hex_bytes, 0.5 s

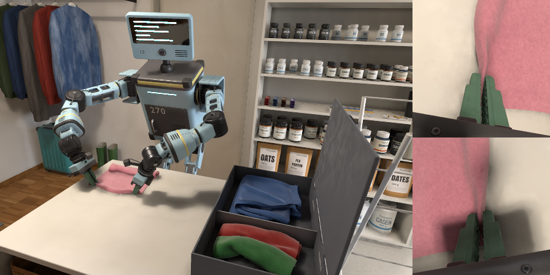R -498 649 1103, 44 90 -5, -26 7 -96, 7. L -290 649 1040, -41 89 18, 24 -9 97, 4. Base. Camera 1467, 1 35 94, 100 -4 0

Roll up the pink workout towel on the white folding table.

8567B475E804804812ED4835846768800800800F9D800800800
